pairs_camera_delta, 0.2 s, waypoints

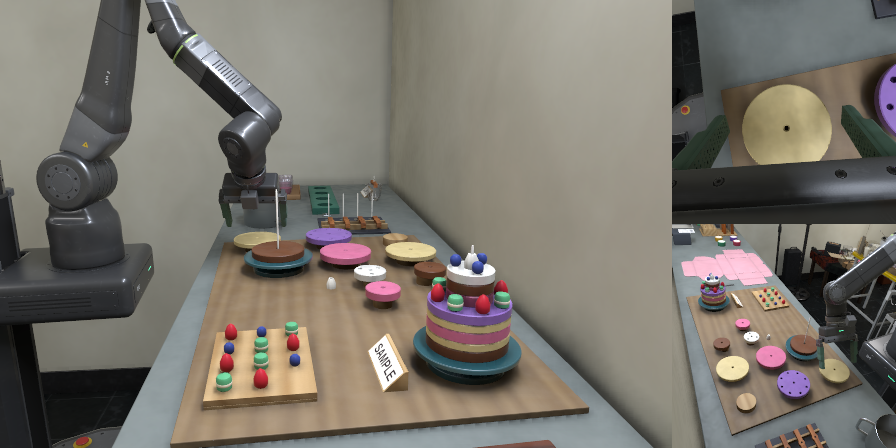R -175 -8 1144, 0 69 73, 100 0 1, 110. Base. Camera 357, 0 -97 -25

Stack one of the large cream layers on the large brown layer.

position x=+0 y=+13 z=+2 rotation rx=+0.0 ry=-0.5 rz=-0.3 | base forward=+0 left=+1 turn_left=+0.0
